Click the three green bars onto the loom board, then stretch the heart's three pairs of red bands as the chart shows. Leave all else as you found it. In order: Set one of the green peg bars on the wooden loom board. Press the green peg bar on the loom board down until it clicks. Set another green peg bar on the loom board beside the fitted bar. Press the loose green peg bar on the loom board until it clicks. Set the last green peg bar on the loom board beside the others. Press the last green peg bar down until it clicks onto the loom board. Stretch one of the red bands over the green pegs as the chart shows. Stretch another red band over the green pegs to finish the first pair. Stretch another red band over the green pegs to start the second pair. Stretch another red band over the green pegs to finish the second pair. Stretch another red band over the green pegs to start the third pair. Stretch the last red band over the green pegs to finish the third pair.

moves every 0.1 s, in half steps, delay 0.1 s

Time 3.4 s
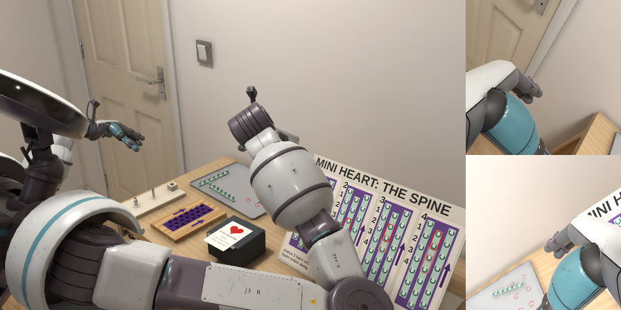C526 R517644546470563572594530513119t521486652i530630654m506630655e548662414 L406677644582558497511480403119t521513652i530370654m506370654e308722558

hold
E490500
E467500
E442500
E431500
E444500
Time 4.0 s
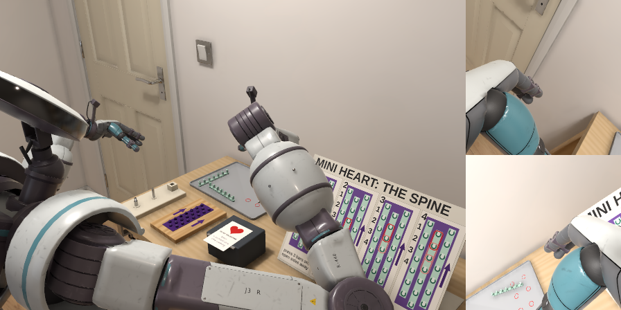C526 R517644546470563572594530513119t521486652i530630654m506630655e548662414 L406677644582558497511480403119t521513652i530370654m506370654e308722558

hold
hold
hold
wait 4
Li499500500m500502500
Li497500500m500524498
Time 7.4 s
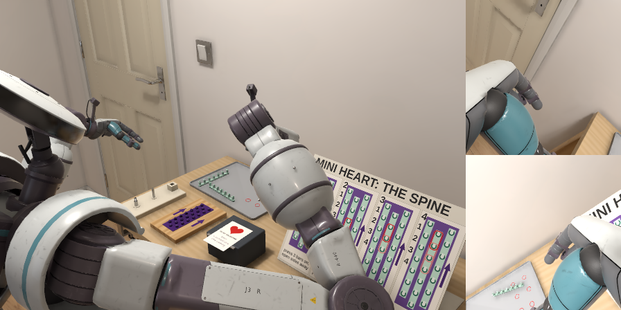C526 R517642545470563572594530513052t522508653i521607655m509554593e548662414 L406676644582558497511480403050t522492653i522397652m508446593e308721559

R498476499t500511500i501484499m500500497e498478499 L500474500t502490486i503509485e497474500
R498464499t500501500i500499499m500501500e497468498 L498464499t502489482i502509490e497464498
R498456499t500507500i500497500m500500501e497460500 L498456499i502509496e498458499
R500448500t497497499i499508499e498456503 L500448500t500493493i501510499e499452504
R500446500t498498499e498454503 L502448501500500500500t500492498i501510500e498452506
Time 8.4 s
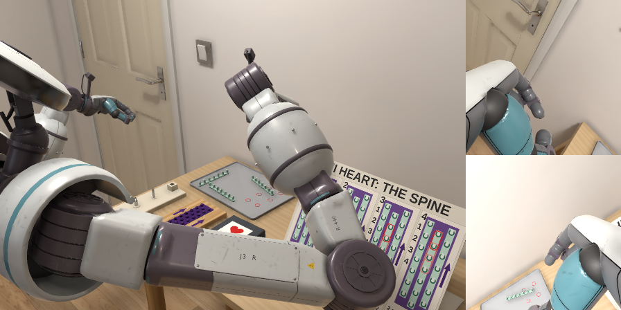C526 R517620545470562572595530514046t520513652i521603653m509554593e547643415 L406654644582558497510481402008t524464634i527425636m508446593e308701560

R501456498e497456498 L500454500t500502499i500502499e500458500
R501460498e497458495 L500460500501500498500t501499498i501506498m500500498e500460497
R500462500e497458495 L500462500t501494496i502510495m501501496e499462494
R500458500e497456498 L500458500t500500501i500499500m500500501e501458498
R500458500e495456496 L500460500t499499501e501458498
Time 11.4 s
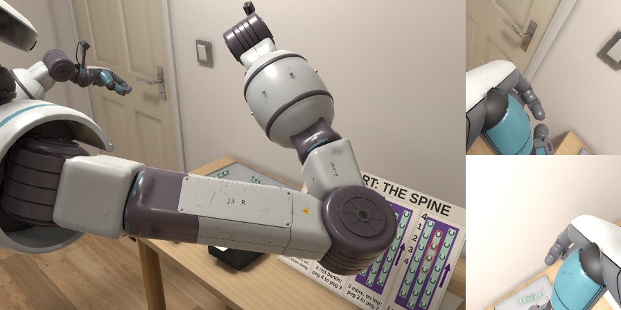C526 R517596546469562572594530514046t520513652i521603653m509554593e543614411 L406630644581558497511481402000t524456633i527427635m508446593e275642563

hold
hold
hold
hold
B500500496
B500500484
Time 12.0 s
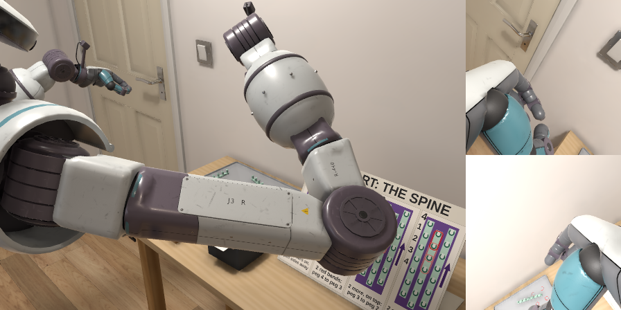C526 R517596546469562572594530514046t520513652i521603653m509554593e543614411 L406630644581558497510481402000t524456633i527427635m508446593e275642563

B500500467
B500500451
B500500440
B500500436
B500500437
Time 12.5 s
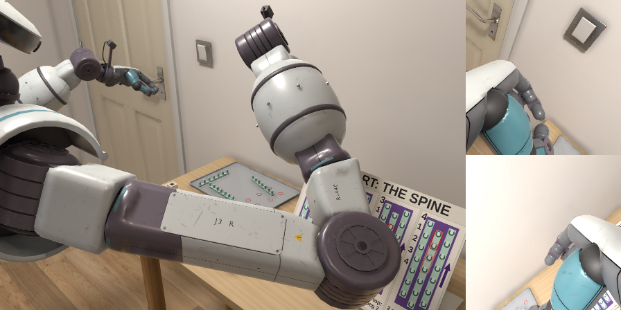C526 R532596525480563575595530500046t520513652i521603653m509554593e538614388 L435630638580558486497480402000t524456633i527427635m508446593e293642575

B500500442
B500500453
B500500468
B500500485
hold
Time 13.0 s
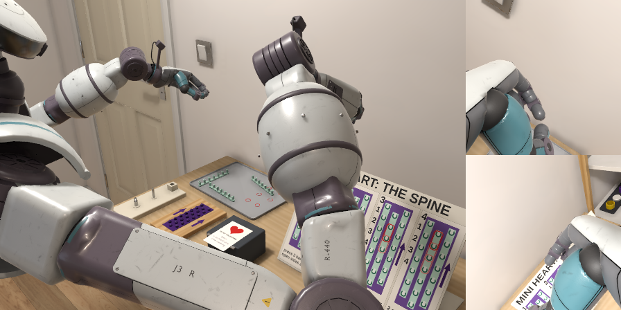C526 R546596492495562578593531482046t520513652i521603653m509554593e526614357 L474630622576558471478481404000t524456633i527427635m508446593e323642588

hold
hold
hold
hold
hold
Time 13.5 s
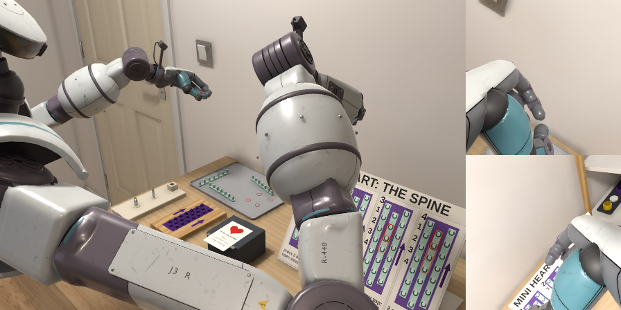C526 R546596491495562578593530481046t520513652i521603653m509554593e526614356 L474630622576558470477481405000t524456633i527427635m508446593e323642589

L500502500
L501506498501502503500
L504510495502506505500
L507514492502508505500
L510520491504510506500
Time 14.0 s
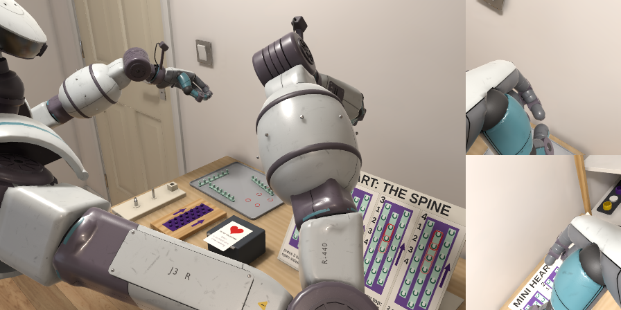C526 R546596491495562578593530481046t520513652i521603653m509554593e526614356 L475631621574560469476481405000t524456633i527427635m508446593e324641589

L510522489506512508500e515506501
L511526487505514510500
L512532483506516513500
L513536479506518513500
L517538476508522513500
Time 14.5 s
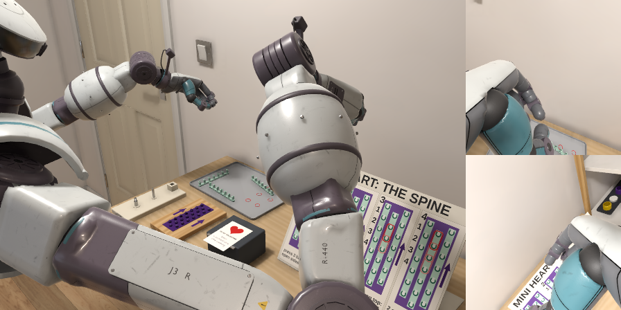C526 R546596491495563578593530481046t520513652i521603653m509554593e526614356 L477639617564567464466483408000t524456633i527427635m508446593e327642590

L515542475510524514500
L515544474510528514500
L514546471509530516500
L515546469509532516500
L516548467512536515500
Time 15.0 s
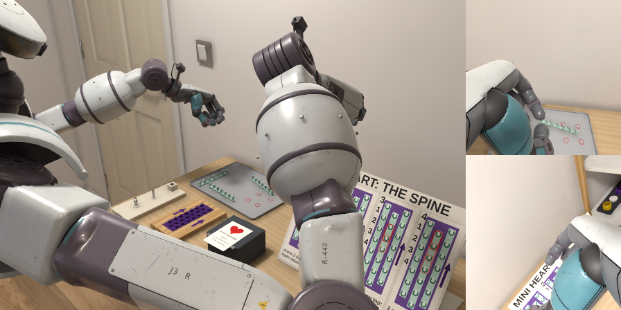C526 R546596491495563578593530481046t520513652i521603653m509554593e526614356 L480651609545578457446485417000t524456633i527427635m508446593e333642591

L515550463512538515500
L513550462512540515500e533500507
L511550462514544515500e535494510
L509548461514546515500e537494509
L507546460513548513500e538494507
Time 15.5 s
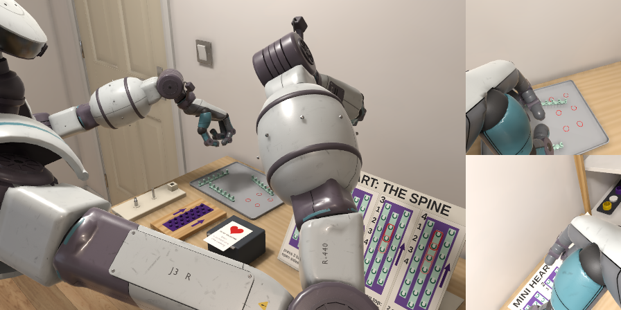C526 R546596491495563578593530481046t520513652i521603653m509554593e526614356 L483665599515588456421484440000t524456633i527427635m508446593e342643593

L506548464513552513500e540494507
L504546463511554512500e542492508
L504544465511554510500e542490508
L502540469512556508500e542486508
L500538470510558508500e544486509
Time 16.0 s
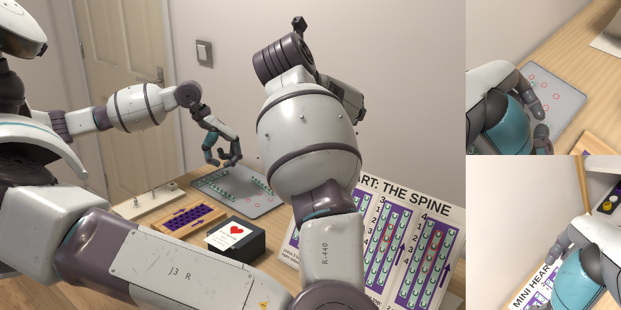C526 R547596491495563578593530481046t520513652i521603653m509554593e526614356 L483678589485593467404478482000t524456633i527427635m508446593e353641594

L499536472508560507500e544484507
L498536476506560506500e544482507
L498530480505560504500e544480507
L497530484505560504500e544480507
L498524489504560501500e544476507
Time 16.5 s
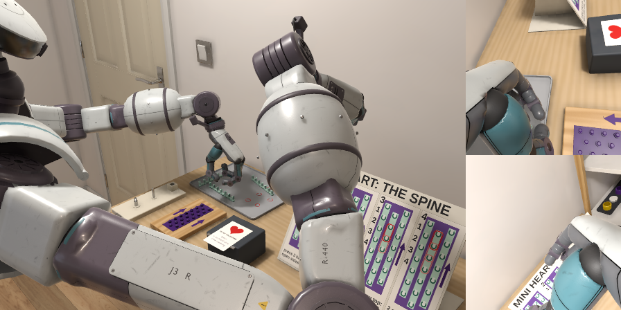C526 R547596491495563578593530481046t520513652i521603653m509554593e526614356 L481688583466593489411472535000t524456633i527427635m508446593e365636596

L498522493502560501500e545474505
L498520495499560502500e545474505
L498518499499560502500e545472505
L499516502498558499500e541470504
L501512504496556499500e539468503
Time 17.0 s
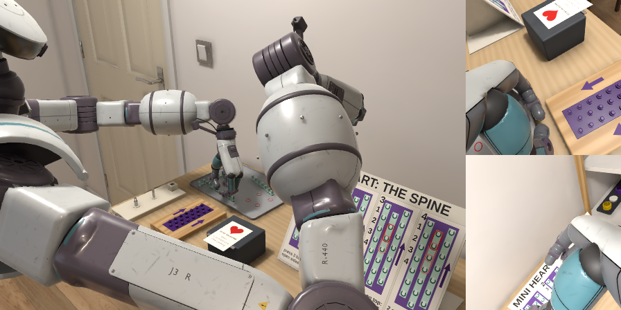C526 R546596491495563578593530481046t520513652i521603653m509554593e526615356 L480695582465593512445469578000t524456633i527427635m508446593e377629598

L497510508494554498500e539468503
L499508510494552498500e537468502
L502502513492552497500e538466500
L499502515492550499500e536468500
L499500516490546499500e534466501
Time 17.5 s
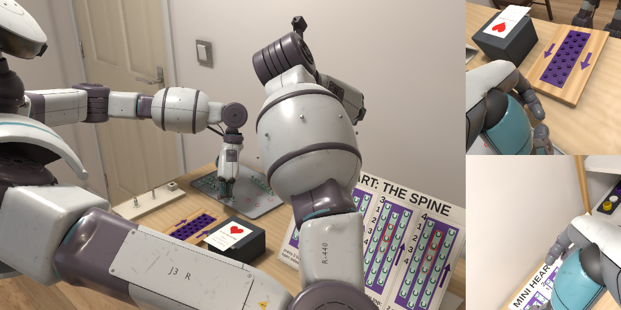C526 R546596491495562578593530481046t520513652i521603653m509554593e526614356 L481697585476595523491475596000t524456633i527427635m508446593e387620598

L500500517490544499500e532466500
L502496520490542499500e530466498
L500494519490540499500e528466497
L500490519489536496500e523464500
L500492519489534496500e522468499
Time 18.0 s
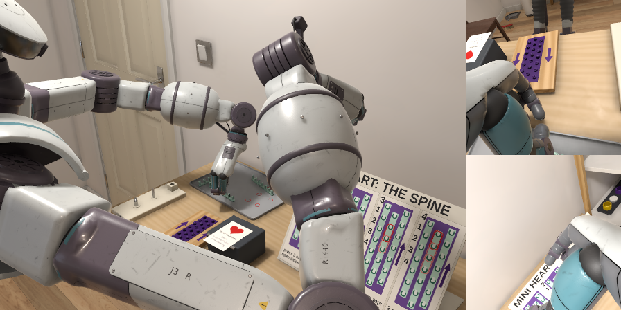C526 R547596491495562578593530481046t520513652i521603653m509554593e526614356 L481696590487597521531484594000t524456633i527427635m508446593e395611598

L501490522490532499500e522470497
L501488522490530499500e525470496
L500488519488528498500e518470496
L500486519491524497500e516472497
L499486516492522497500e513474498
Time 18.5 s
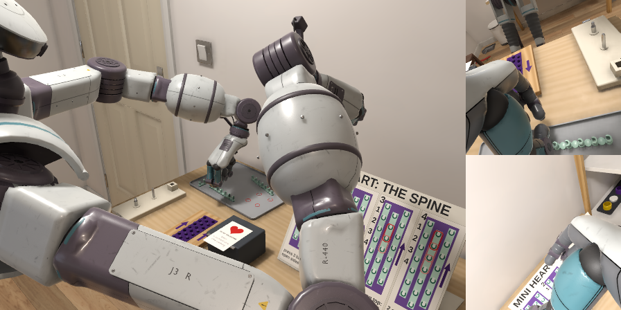C526 R547596491495562578593530481046t520513652i521603653m509554593e526614356 L481693596495599512558493581000t524456633i527427635m508446593e400603598

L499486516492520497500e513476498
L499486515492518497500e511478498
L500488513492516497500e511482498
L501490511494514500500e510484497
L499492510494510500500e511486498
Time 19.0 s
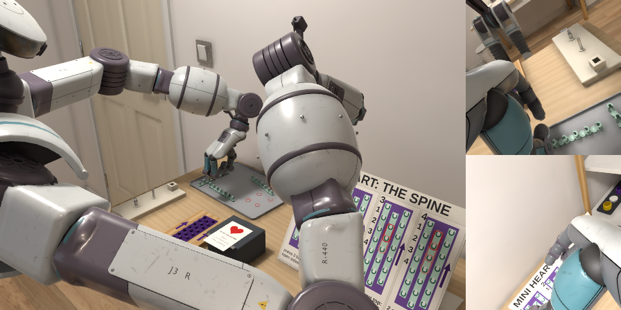C526 R546596491495562578593530481046t520513652i521603653m509554593e526614356 L481690600499600505572498570000t524456633i527427635m508446593e403596597

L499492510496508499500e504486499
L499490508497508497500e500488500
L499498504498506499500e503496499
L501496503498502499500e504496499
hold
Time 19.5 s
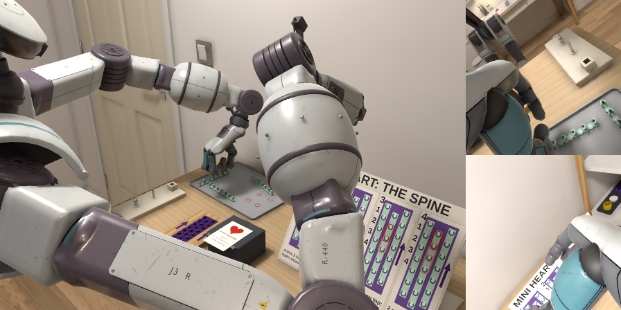C526 R546596491495562578593530481046t520513652i521603653m509554593e526614356 L481688602500600501577499564000t524456633i527427635m508446593e404593597

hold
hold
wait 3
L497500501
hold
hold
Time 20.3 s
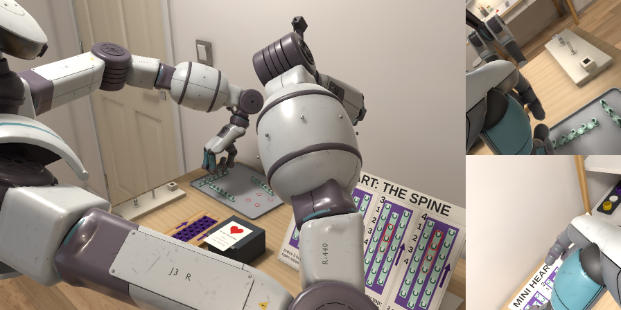C526 R547596491495562578593530481046t520513652i521603653m509554593e526615356 L481688602500600500577500563000t524456633i527427635m508446593e404593597

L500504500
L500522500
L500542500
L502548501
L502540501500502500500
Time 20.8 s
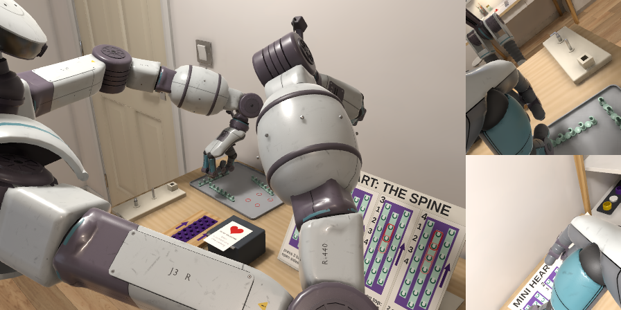C526 R546596491495562578593530481046t520513652i521603653m509554593e526615356 L481692602500600500577500563000t524456633i527427635m508446593e405596596

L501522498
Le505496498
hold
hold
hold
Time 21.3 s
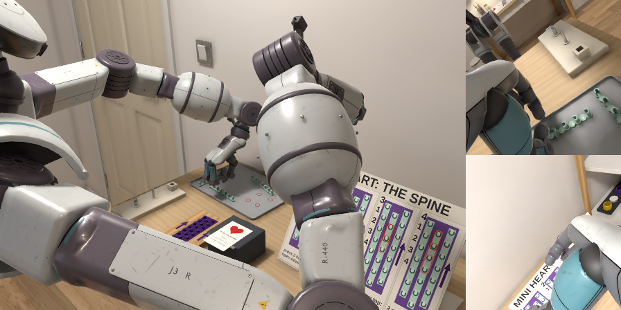C526 R546596491495562578593530481046t520513652i521603653m509554593e526614356 L481697602500600500578500563000t524456633i527427635m508446593e407598595

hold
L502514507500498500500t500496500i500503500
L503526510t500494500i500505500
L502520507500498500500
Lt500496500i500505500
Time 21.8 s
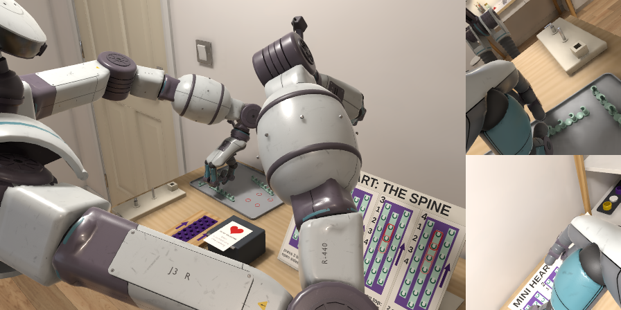C526 R546596491495563578593530481046t520513652i521603653m509554593e526614356 L481700603500600500577500563000t524453633i527430635m508446593e408601595

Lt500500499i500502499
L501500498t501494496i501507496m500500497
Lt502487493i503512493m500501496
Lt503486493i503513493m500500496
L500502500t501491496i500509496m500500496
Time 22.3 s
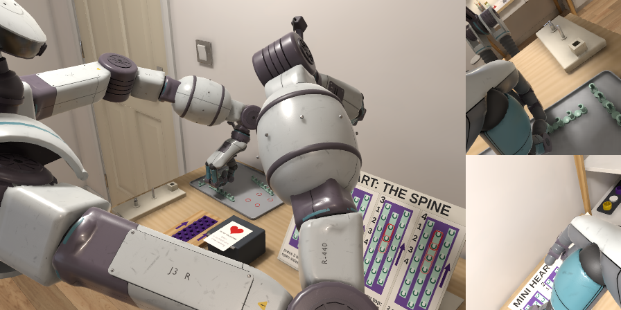C526 R546596491495562578593530481046t520513652i521603653m509554593e526614356 L481701603500600500577500564000t524449632i529434634m508446590e408601594

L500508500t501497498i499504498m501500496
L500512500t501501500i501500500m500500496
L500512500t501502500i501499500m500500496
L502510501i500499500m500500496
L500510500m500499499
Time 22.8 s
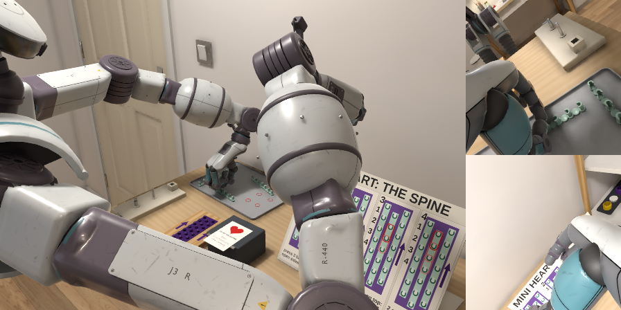C526 R546596491495562578593530481046t520513652i521603653m509554593e526614356 L481703603500600500577500564000t524450632i529434635m509446584e408603594

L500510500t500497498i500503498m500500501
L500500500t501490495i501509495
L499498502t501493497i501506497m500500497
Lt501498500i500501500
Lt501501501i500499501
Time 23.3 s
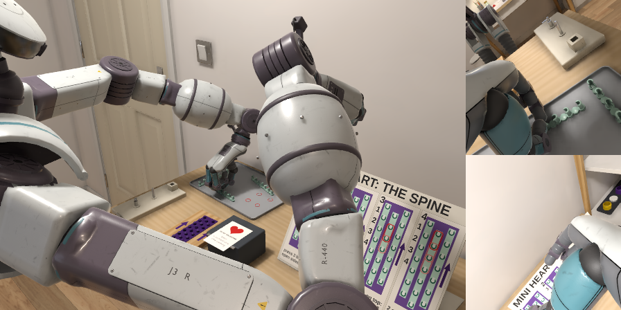C526 R546596491495562578593530481046t520513652i521603653m509554593e526614356 L481704603500600500577500564000t524450632i528434634m509446583e409603594

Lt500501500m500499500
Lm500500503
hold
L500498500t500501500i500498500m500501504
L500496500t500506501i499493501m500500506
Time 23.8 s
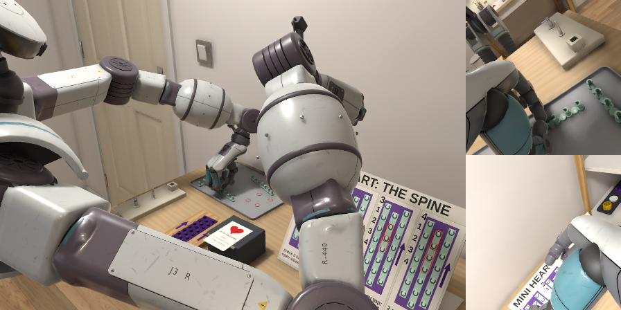C526 R546596491495562578593530481046t520513652i521603653m509554593e526614356 L481704603500600500577500564000t524451632i528433635m509445583e409603594

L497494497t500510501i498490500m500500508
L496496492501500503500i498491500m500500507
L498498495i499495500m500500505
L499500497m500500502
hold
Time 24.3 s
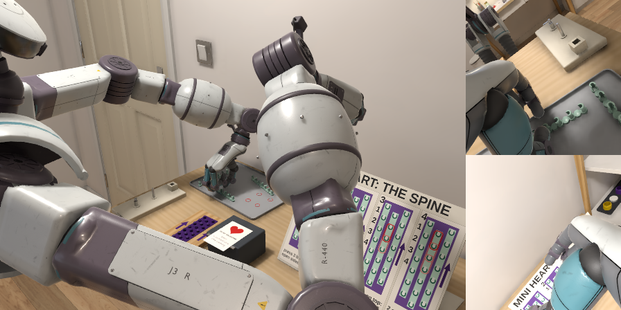C526 R546596491495562578593530481046t520513652i521603653m509554593e526614356 L481703602499600500577500564006t524461633i526422635m509446592e408603594

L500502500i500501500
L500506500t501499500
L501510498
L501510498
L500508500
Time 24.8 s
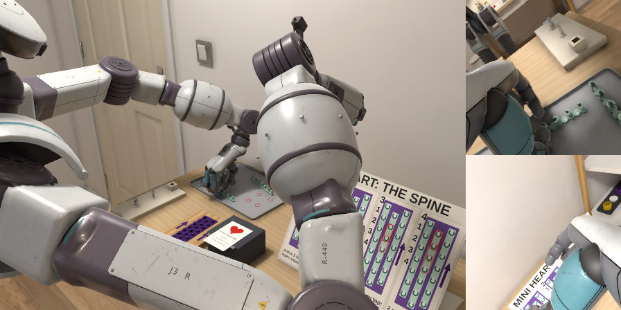C526 R546596491495562578593530481046t520513652i521603653m509554593e526614356 L481705602499600500577501564006t524461633i527423635m509446593e408603594

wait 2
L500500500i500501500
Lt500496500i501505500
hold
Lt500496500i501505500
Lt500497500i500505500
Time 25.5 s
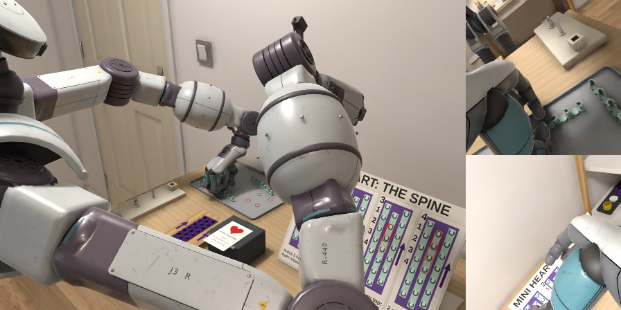C526 R546596491495562578593530481046t520513652i521603653m509554593e526614356 L481705602499600500577500564001t524458633i527427636m509446593e408604594

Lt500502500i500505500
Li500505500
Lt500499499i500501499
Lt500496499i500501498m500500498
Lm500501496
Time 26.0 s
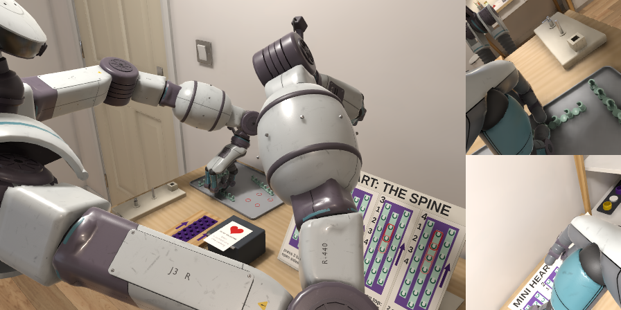C526 R546596491495562578593530481046t520513652i521603653m509554593e526614356 L481705602499600500577501564000t524458633i527433636m509446593e408604594

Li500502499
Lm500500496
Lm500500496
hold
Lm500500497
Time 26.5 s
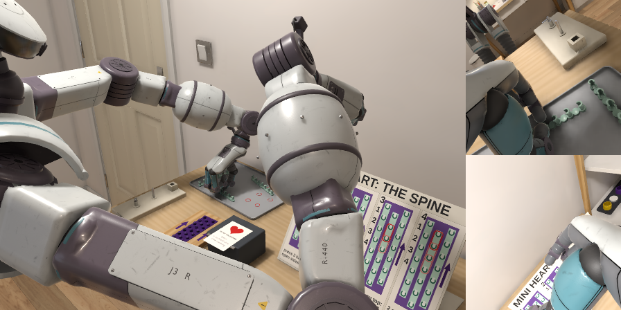C526 R546596491495562578593530481046t520513652i521603653m509554593e526614356 L481705602499600500577500564000t524456633i528432635m509446587e408604594

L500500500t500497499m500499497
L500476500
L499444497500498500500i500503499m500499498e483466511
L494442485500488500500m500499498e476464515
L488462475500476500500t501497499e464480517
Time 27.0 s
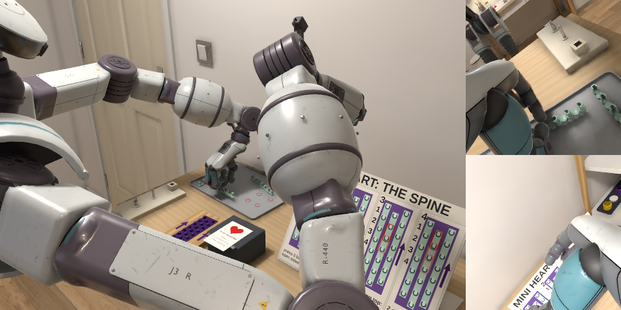C526 R547596491495562578593530481046t520513652i521603653m509554593e526614356 L481700602499600500577500564000t524455633i527432635m509445583e407601595

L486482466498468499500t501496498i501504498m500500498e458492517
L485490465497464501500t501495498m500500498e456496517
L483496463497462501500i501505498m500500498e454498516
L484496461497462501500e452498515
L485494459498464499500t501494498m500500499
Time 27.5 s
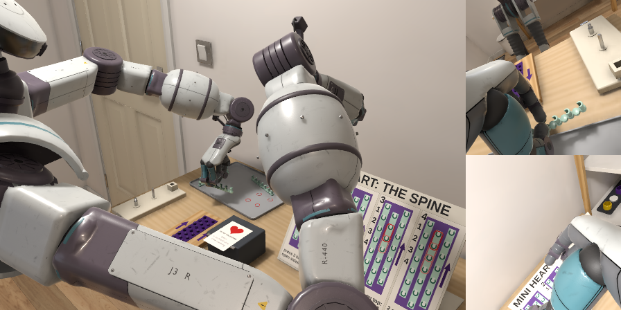C526 R547596491495562578593530481046t520513652i521603653m509554593e526614356 L477694593499600501555500584000t524455633i528433635m509445580e396597600

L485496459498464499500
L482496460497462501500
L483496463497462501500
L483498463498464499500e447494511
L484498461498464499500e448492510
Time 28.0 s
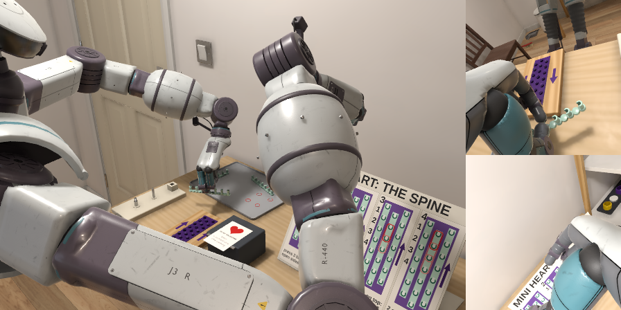C526 R546596491495562578593530481046t520513652i521603653m509554593e526614356 L473693582498600501523500597000t525455634i528433636m509445579e382597603

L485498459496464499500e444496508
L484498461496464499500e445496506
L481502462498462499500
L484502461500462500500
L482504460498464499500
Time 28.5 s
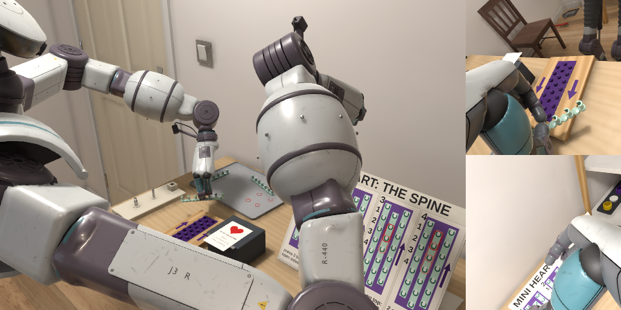C526 R547596491495562578593530481046t520513652i521603653m509554593e526614356 L468692571499600500489500599000t525455634i528433636m509445579e368594606

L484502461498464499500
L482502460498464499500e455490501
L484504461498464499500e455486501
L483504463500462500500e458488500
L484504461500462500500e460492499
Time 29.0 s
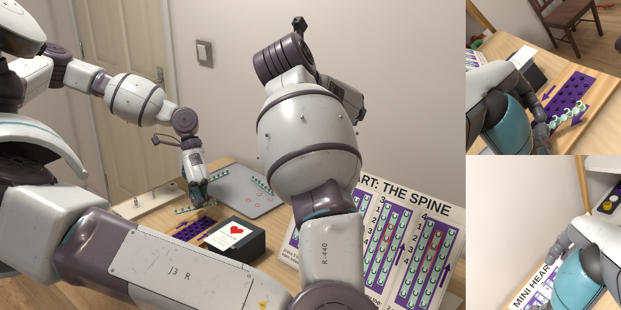C526 R546596491495562578593530481046t520513652i521603653m509554593e526614356 L464693560499600499456500590000t525455634i528433636m509445579e356593606

L484504461498464499500e466488499
L483504463498466499500
L486502468500472500500
L489502475501480498500e482500498
L494502485501488498500
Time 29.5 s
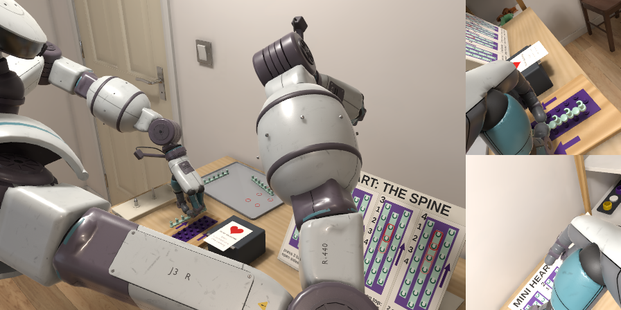C526 R546596491495562578593530481046t520513652i521603653m509554593e526614356 L459694550499600499429500571000t525455634i528433636m509445579e349589606

hold
hold
hold
hold
hold
L504510506501502503500
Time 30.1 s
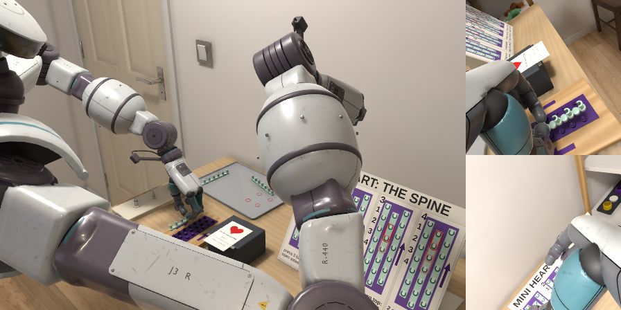C526 R547596491495562578593530481046t520513652i521603653m509554593e526614356 L459694548500600499426501567000t525455634i528433636m509445579e348589606

L509522510502504505500
L508526507
L504524501
L500518500502500501500
L500510500
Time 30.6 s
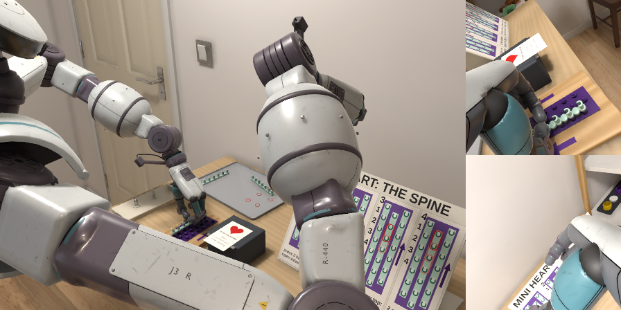C526 R547596491495563578593530481046t520513652i521603653m509554593e526614356 L460700550497600500427498568000t525455634i528433636m509445579e352591606

L500508500
hold
hold
hold
L501502498t500496498i500503498
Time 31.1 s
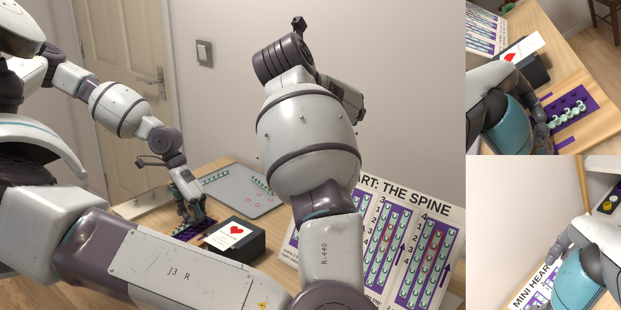C526 R546596491495562578593530481046t520513652i521603653m509554593e526614356 L460700550497600501427497568000t525455633i528433635m509445579e352592606

L501498498t500498499i500501499
L503498499t500501500i500499500
L502496501
L496490505504500501500t500501500i500499500
L490486511505498504500t500502500i500498500
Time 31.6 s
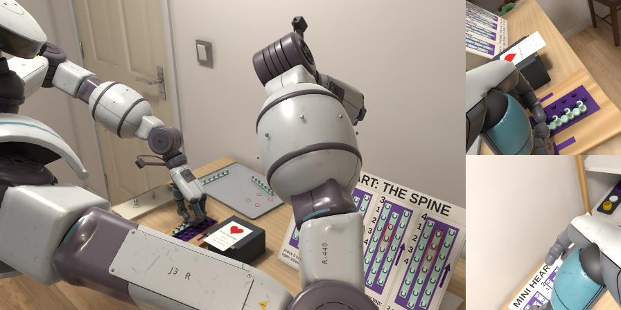C526 R547596491495562578593530481046t520513652i521603653m509554593e526614356 L460700550497600501427497568000t524456633i527432635m509445579e352591606

L484492516506496506500t500504500i499495500m500501503
L484500516508496507500i499494500m500501507e500484500
L492500510t500501500m500502509
L499500504501500503500t500499500m500500509
Li500499500m500500506
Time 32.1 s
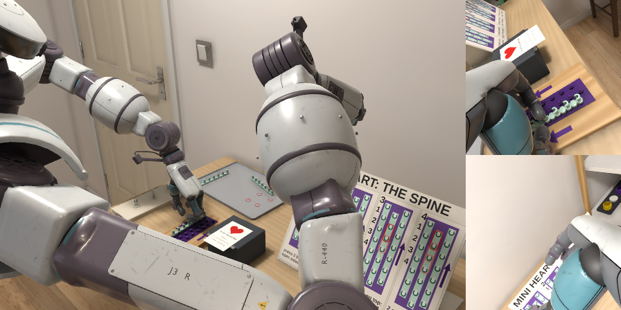C526 R546596491495562578593530481046t520513652i521603653m509554593e526614356 L457698553493600506426491566003t524460633i527426635m509446586e351588606

Lm500499504
hold
hold
L500502500m500500501
L500508500
L500514500
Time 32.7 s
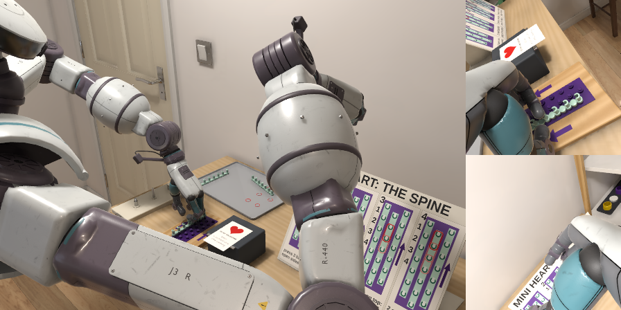C526 R546596491495562578593530481046t520513652i521603653m509554593e526614356 L457698554492600506426490566002t524458633i527425635m509446592e351588606

L500516500
L497518501
hold
L495518502i499497504
L495518502i499496504
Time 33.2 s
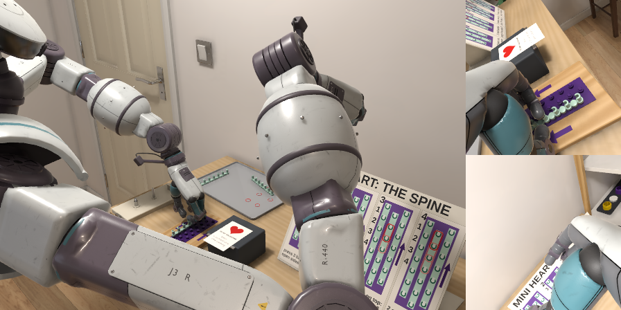C526 R546596491495562578593530481046t520513652i521603653m509554593e526614356 L458700553493600506426491566001t524458633i527427633m509446593e352589606

L495520502i499495505
hold
Li498494506
Li498493507
Li498492507
Li498491508
L494522504
L502492505t499502500i497488508
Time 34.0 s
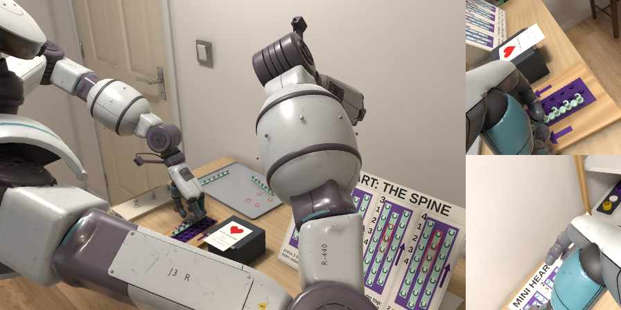C526 R546596491495562578593530481046t520513652i521603653m509554593e526614356 L458700553493600505426492566001t524458633i527428633m509446593e352589606

L503478510503498503500t500502500i497487508
L517476523504490501500i498490504
L534482541503476499500i500501498e506486500
L549492553501468498500i502507495e515490501
L554498557501466498500e521494501
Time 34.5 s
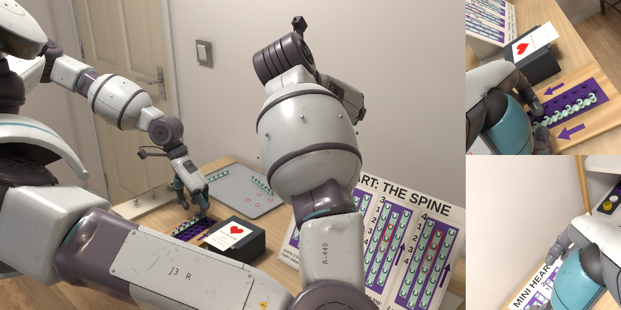C526 R546596491495562578593530481046t520513652i521603653m509554593e526615356 L462695558492600506420490559009t524460633i525416640m509446593e351587606

L556500559501464498500i501504497e523492501
L555504561501464496500e527496501
L555502561501466496500
L556498559501466496500
L556500559501466496500
